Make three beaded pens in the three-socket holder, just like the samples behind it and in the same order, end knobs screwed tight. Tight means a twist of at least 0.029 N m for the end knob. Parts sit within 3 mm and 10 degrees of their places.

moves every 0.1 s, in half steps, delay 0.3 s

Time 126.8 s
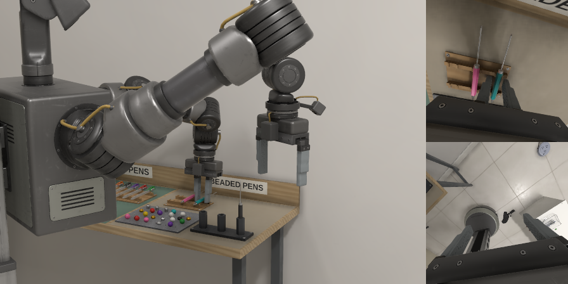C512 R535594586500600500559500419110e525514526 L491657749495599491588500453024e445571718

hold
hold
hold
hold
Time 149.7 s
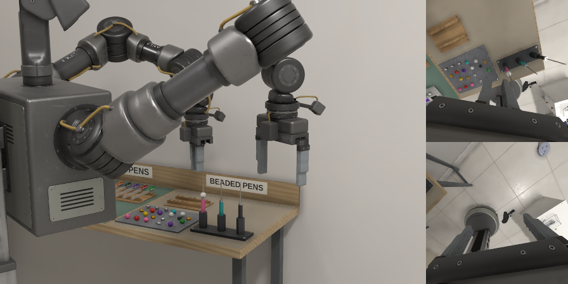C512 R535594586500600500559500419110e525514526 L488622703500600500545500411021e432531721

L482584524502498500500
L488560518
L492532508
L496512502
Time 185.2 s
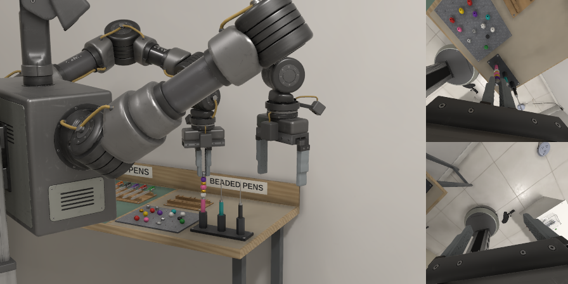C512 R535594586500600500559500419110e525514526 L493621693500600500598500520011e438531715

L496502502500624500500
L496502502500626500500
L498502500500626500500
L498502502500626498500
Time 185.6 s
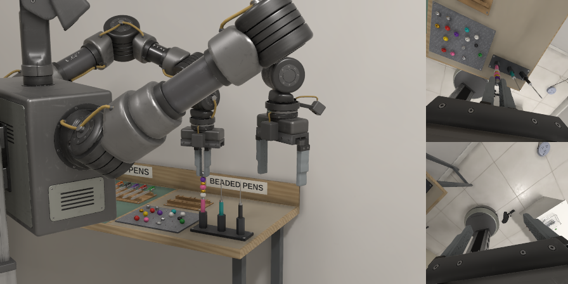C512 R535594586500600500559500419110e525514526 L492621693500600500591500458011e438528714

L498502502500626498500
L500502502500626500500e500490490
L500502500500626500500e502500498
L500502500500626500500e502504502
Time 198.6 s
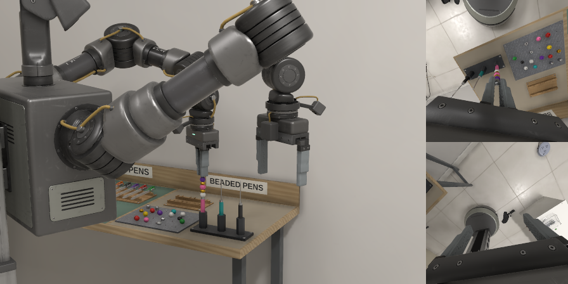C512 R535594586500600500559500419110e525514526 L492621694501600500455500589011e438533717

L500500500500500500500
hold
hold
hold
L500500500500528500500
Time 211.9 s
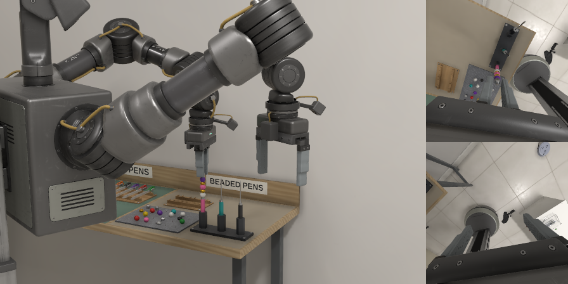C512 R535594586500600500559500419110e525514526 L492621694500600500489500401019e437531716

L500500500500372500500e502500498
L500500500500370500500e502500498
L500498500500370500500e500494496
L500500500498372500500e500496498
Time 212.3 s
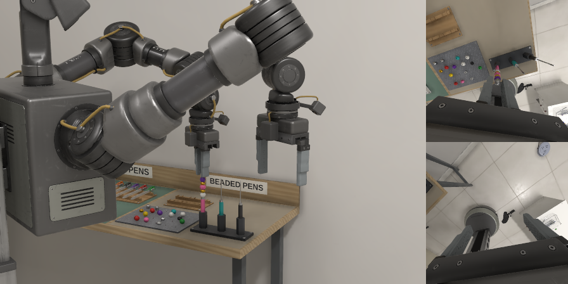C512 R535594586500600500559500419110e525514526 L492621694500600500560500420019e438532717

L500500500498372500500
L500500500500372500500e502502500
L498500500500370502500e500500500
L498500500500372502500e500492496
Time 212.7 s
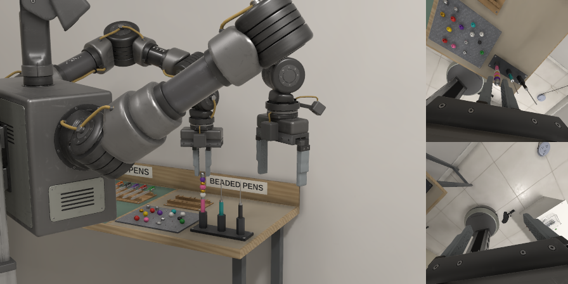C512 R535594586500600500559500419110e525514526 L492621694500600500600500496019e438532716

L500500500500370500500
L500500500500370500500e500500500
L500500500500372500500e498502502
L500498500500372500500e500500500
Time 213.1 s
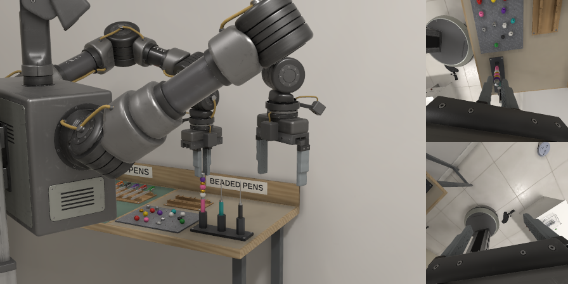C512 R535594586500600500559500419110e525514526 L492621694500600500567500574019e438532716

L500500498500390500500e500500500
L500500500500412500490
L498500500500446500500
hold
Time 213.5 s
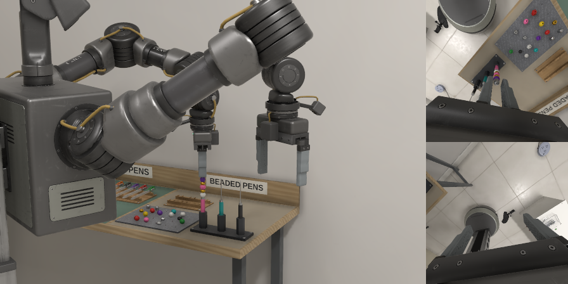C512 R535594586500600500559500419110e525514526 L492621694500600500486500599019e438533717

hold
L500500500500500500496
hold
hold
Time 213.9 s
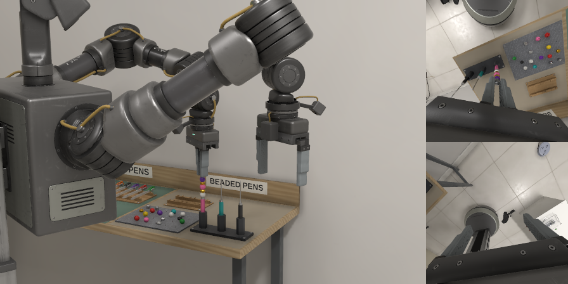C512 R535594586500600500559500419110e525514526 L492621694500600500455500589012e438534717

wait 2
L500500500500528500500e498490496
L500500500500560500500
L500500500500592500500
L500500500500614500500e498476488
L500500500500626500500
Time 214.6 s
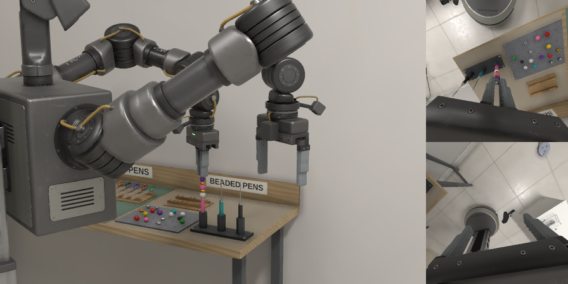C512 R535594586500600500559500419110e525514526 L492621694500600500466500594011e438532716

L498500500500628500500
L498500500500628500500e498474484
L500500500500628500500
L500500500500630500500
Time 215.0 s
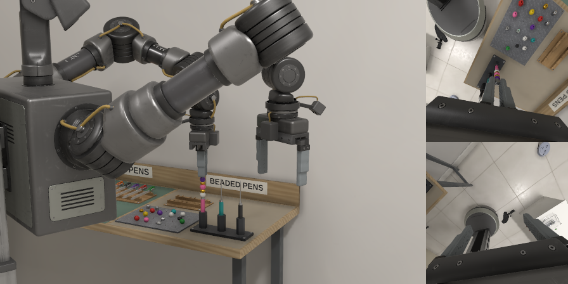C512 R535594586500600500559500419110e525514526 L492621694500600500531500595011e438529714

L500500500500630500500
L498500500500630500500
L500500500500628500500e500496496
L500500500500630500500
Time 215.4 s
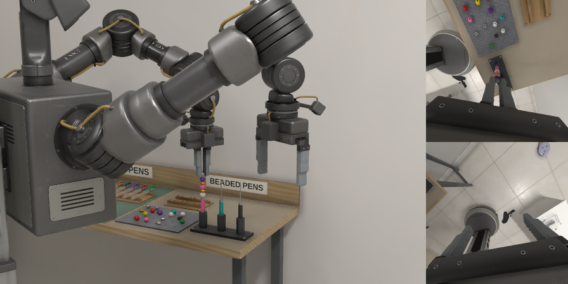C512 R535594586500600500559500419110e525514526 L492621694500600500593500537011e438524711

L500500502500630500500e500506504
L500500502500630500500
L500500500500628500500e500502504
L500500500500630500500
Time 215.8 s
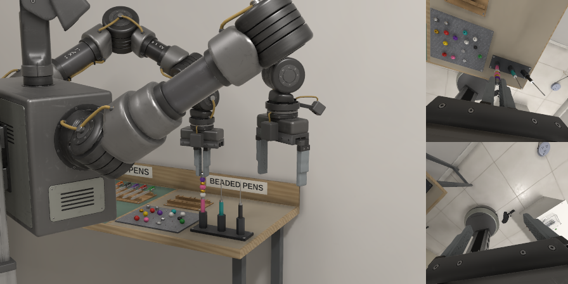C512 R535594586500600500559500419110e525514526 L492621694500600500587500451011e438522709

L498500500500630500500e498502504
L498500500500628498500e498504504
L500500500500628498500e498504506
L500500500500618500500
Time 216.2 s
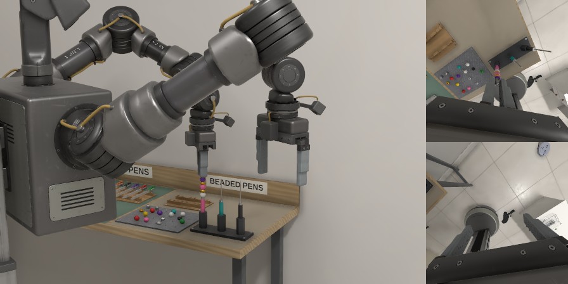C512 R535594586500600500559500419110e525514526 L492621694500600500517500402011e438522709

L500500500500602500500e500502500
L500500500500588500500
L500500500500578500500
L500500502500566500500e500502502
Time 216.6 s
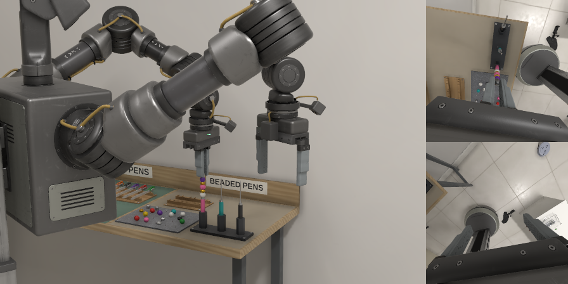C512 R535594586500600500559500419110e525514526 L492621694500600500437500422011e438522710

L498500500500558500500e500508508
L500500500500546500500
L500500500500538500500
L500500500500522500500
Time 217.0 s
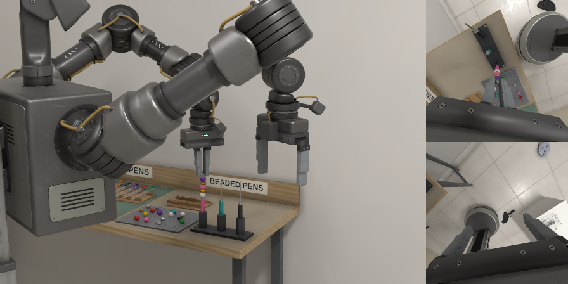C512 R535594586500600500559500419110e525514526 L492621694500600500406500466011e438522709

hold
hold
L498500500500500500510
hold
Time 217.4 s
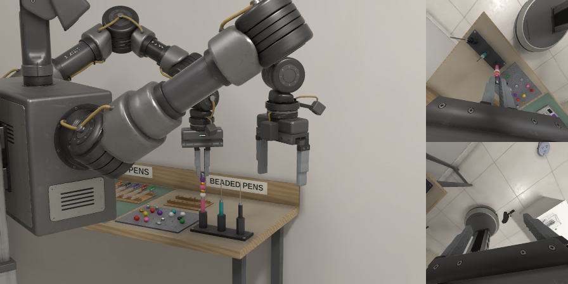C512 R535594586500600500559500419110e525514526 L492621694500600500400500492011e437522710

hold
hold
L500494500
L500474502500496500500
L500456504500488500500
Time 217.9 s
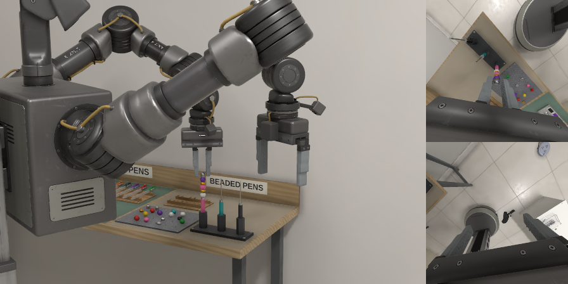C512 R535594586500600500559500419110e525514526 L492621694500600500400500492021e437522710

L496460512500464500500
L490480518500440500500
L476520524500424500500
L462556528500420502500
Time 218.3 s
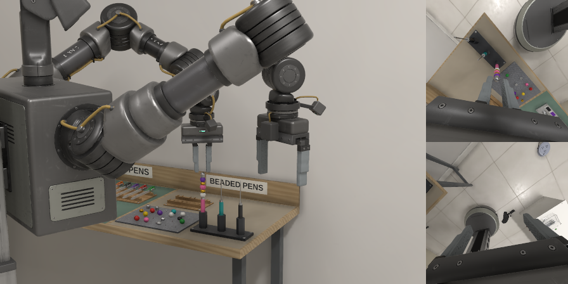C512 R535594586500600500559500419110e525514526 L492617694500600500401500489021e436520709

L444580524500426502500
L430588519500434500500
L422590511500444498500
L422590509500452500500
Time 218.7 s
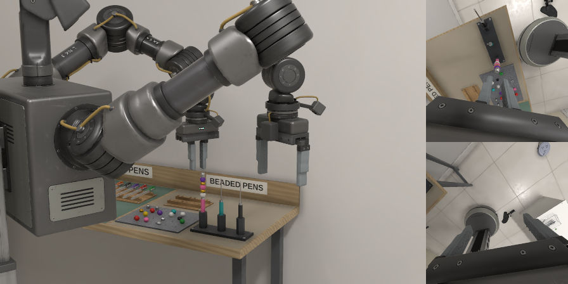C512 R535594586500600500559500419110e525514526 L488619698500600500416500446021e433523715

L422590509500456500500e474558544
L428584507500462500500e474556540
L440566505500470500500e478544530
L458548502500480500500
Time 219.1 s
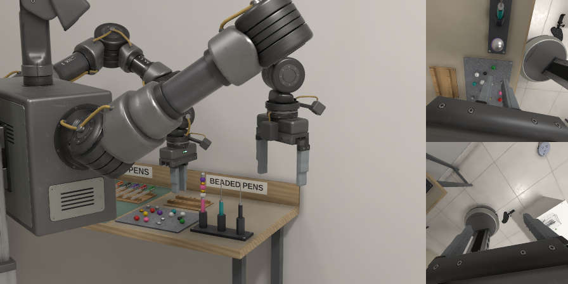C512 R535594586500600500559500419110e525514526 L473637701500600500444500417021e427536727

L476526502500488500500
hold
hold
hold
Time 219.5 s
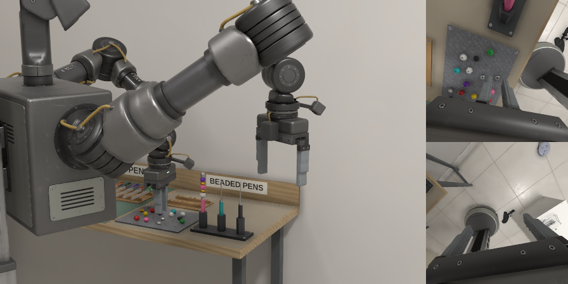C512 R535594586500600500559500419110e525514526 L461651702500600500463500407021e423545733

L502514500
L504528500e506532504
L502536500e504544508
L502530500e500538508
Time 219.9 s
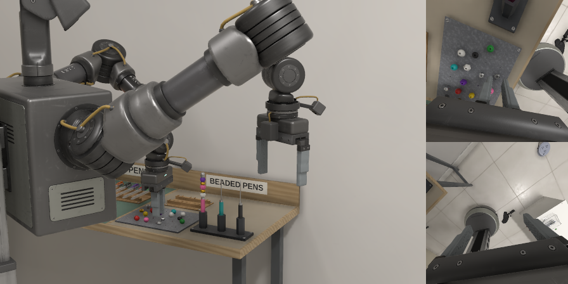C512 R535594586500600500559500419110e525514526 L461652702500600500465500406021e423546734

L500518500e500524504
hold
hold
L498500500500500500490
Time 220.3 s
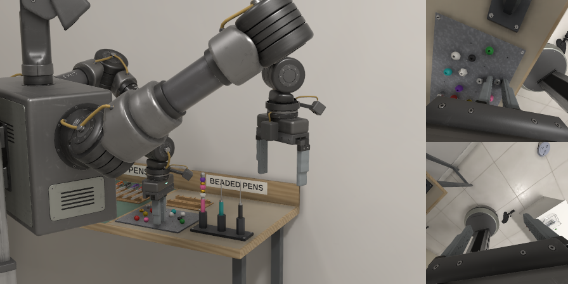C512 R535594586500600500559500419110e525514526 L461658702500600500465500406021e423553735

hold
hold
hold
L500500500500500500497
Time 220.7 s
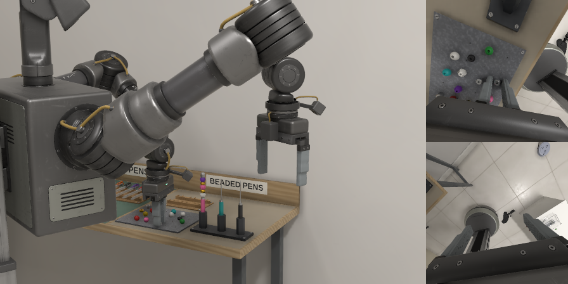C512 R535594586500600500559500419110e525514526 L461658702500600500465500406015e423554735

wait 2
L500476500
L504450498500496500500
L516420496500490500500
L530404494500484500500
L550398492500480500500
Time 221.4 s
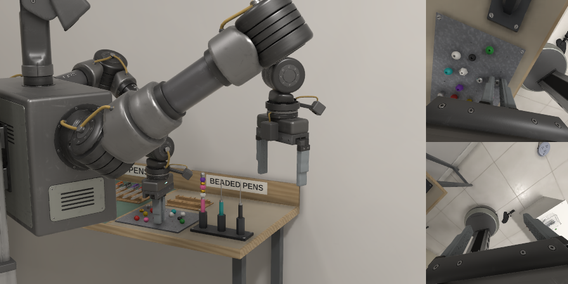C512 R535594586500600500559500419110e525514526 L461656702500600500465500406013e423553735

L564402487500474502500e524432462
L574404485500472502500e532436454
L576406483500470500500e534444450
L580410479500468500500e538454446
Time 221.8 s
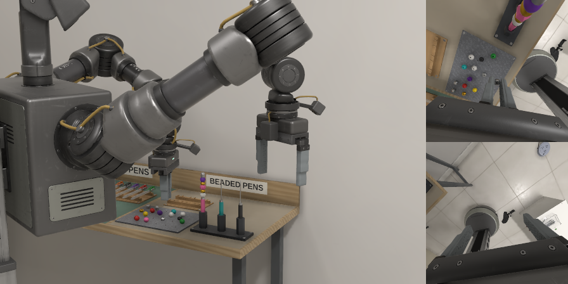C512 R535594586500600500559500419110e525514526 L468637701500600500477500403013e422541733

L582422475500466500500e545462440
L584440469500464500500
L582462465500460500500
L576486463500460500500e555494432
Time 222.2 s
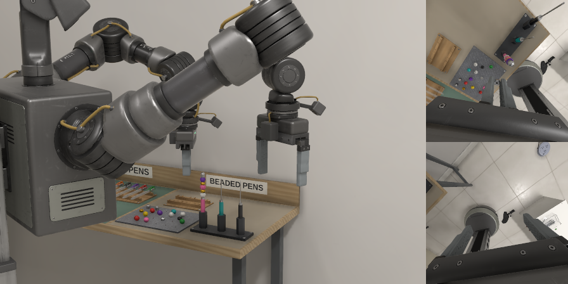C512 R535594586500600500559500419110e525514526 L483619698500600500498500400013e429530723

L566502463500462500500e551500436
L550510470502470498500
L534512476500478498500
L518510488500488500500
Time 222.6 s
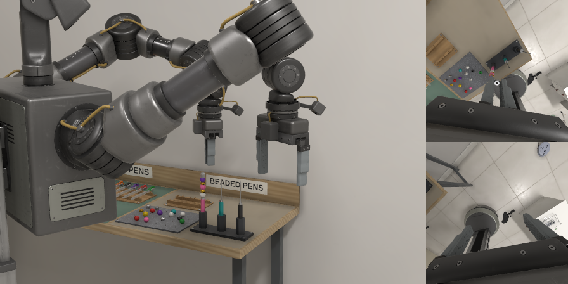C512 R535594586500600500559500419110e525514526 L499613691499600500524500403013e440527710

hold
hold
L500498500500500498500
L500498500
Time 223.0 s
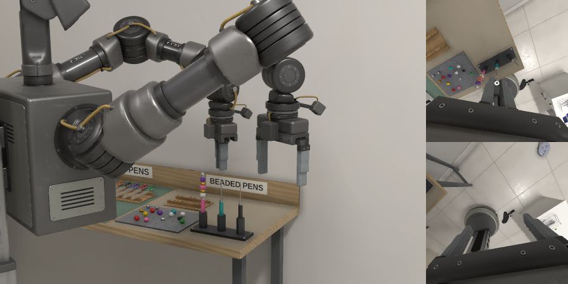C512 R535594586500600500559500419110e525514526 L505615687499600500537500407013e447529703

hold
L498506500
L498516500
L498524500
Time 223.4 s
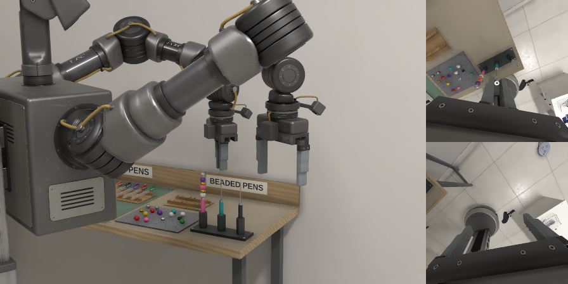C512 R535594586500600500559500419110e525514526 L505615687500600500537500407013e447529703

L498524500
L498522500
L498520500
L500526500
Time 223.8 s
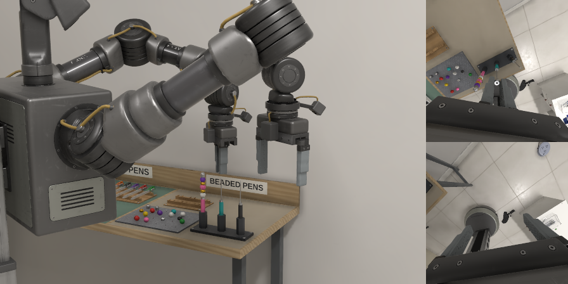C512 R535594586500600500559500419110e525514526 L505618687500600500537500407013e447530703

L500534500
L500544500
L500550502
L500550500
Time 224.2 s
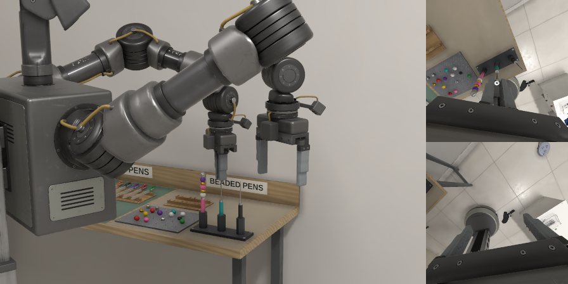C512 R535594586500600500559500419110e525514526 L505623687500600500537500407013e448533704

L500546500
L500532500
L500516500
L500504500
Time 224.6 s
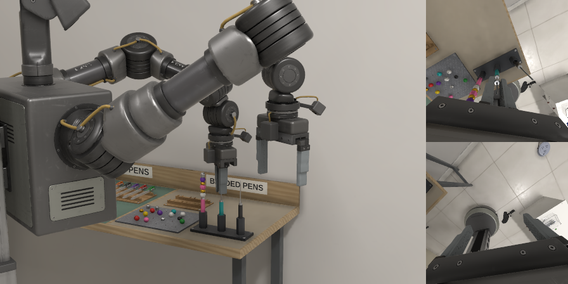C512 R535594586500600500559500419110e525514526 L505632687500600500537500407013e450540705

hold
L498500500
L498500500500500500507
hold
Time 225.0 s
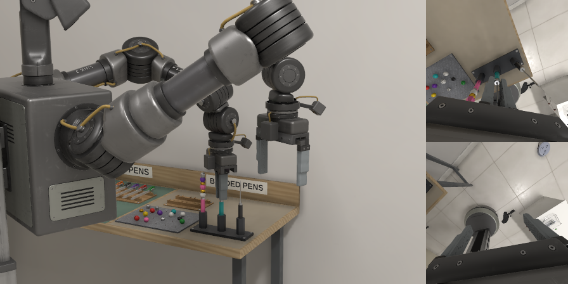C512 R535594586500600500559500419110e525514526 L505635687500600500537500407013e450543706

hold
hold
L500496500
L500478500
L500454500
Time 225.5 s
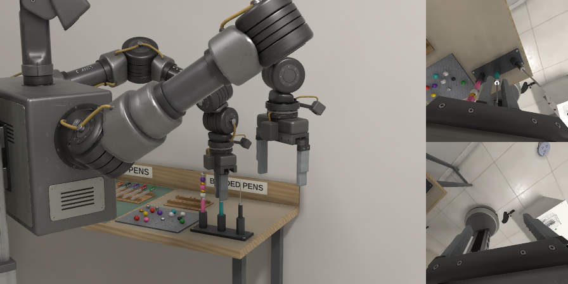C512 R535594586500600500559500419110e525514526 L505636687500600500537500407020e450543706

L500424502500498500500
L496408506
L486416524500492500500
L474444546500486500500
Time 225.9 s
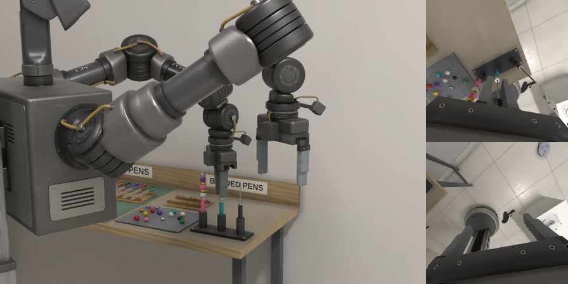C512 R535594586500600500559500419110e525514526 L505632687500600500537500407020e450540706

L463494566500482502500e460490544
L455542572500482502500e462518556
L449568570500484500500e461536566
L443574569500484500500e457542568
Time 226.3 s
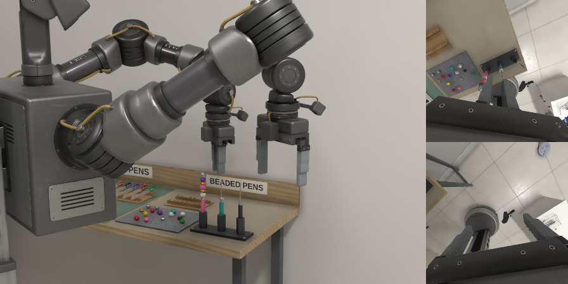C512 R535594586500600500559500419110e525514526 L502616691501600500542500409020e444530708

L441572565500486500500
L437572561500488500500
L437570559500488500500
L435570559500488500500
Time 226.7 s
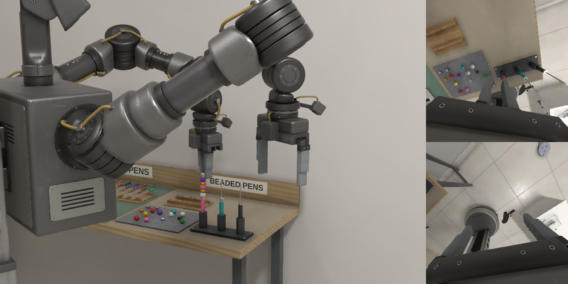C512 R535594586500600500559500419110e525514526 L493626705500600500552500415020e436536720

L434568557500488500500
L440562553500490500500
L452550540
L466536528500496500500
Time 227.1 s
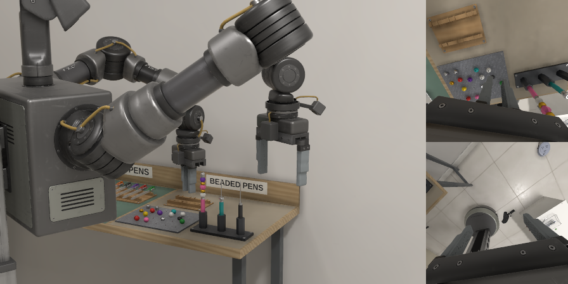C512 R535594586500600500559500419110e525514526 L480641717500600500559500420020e426545731

L482518514
hold
L500500500
hold
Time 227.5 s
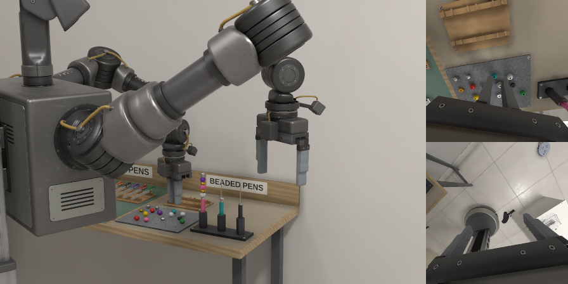C512 R535594586500600500559500419110e525514526 L470652726500600500564500423020e417552738

hold
L502514500
L502528498
L502536498
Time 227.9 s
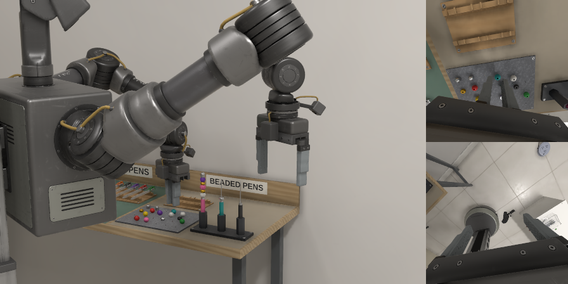C512 R535594586500600500559500419110e525514526 L469652726500600500564500423020e417552738

L502530500e508514498
L500520500
hold
hold
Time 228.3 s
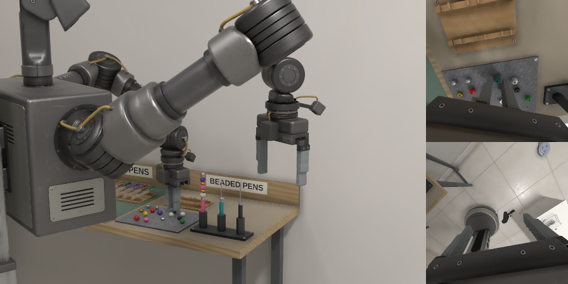C512 R535594586500600500559500419110e525514526 L470656726500600500564500423020e419555738

L500498500500500500492
hold
hold
hold
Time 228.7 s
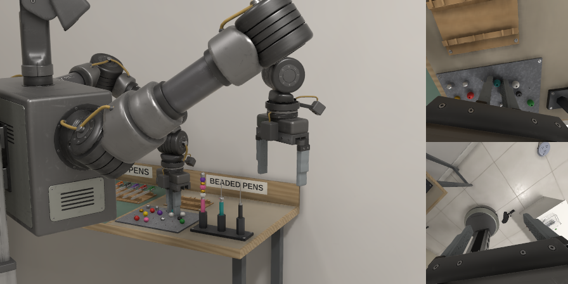C512 R535594586500600500559500419110e525514526 L470659726500600500564500423020e419556738

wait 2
L500480500
L502458498
L518434486
L534428472
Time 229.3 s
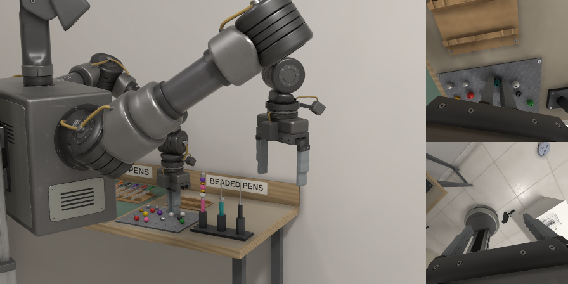C512 R535594586500600500559500419110e525514526 L470659726500600500564500423014e419556738

L554426458
L564434451
L568436445
L565438441
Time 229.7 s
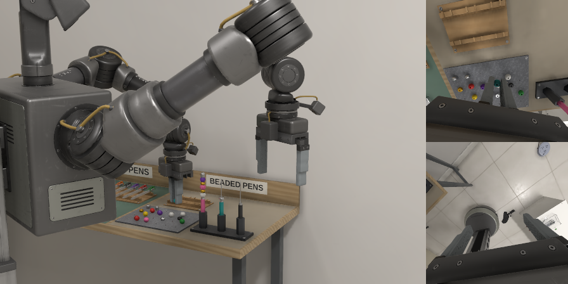C512 R535594586500600500559500419110e525514526 L473648723500600500564500423014e420549736

L561440437e553460442
L559440433
L557442429
L553444426
